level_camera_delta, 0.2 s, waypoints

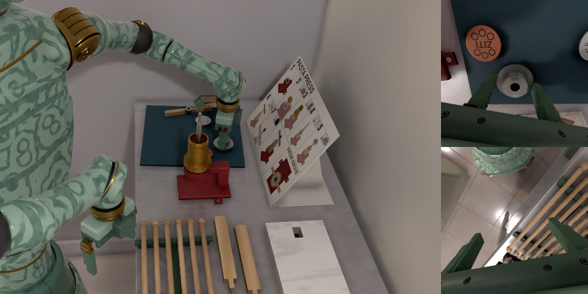R -171 890 724, 0 100 0, 54 0 84, 110. L 81 997 1261, 0 100 0, 19 0 98, 59. Base. Camera 1039, 4 63 77, 100 -7 0

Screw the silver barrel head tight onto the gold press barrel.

R500500500 L500500501500500500460 B500500500
